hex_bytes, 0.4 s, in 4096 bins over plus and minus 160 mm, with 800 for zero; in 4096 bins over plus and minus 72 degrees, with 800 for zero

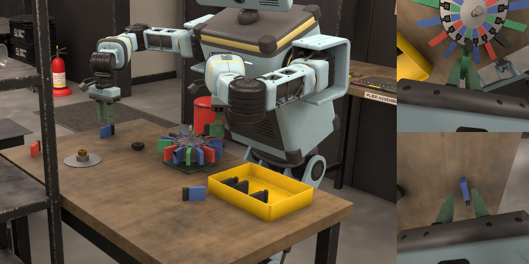R -320 613 1926, 0 100 0, -82 0 58, 34. L 74 558 1678, 0 100 1, 6 -1 100, 11. Base. Camera 682, 1 32 95, 100 -2 0

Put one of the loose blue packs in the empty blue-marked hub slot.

80680D81D800800800B177F77FD81A800800800FFF800800800
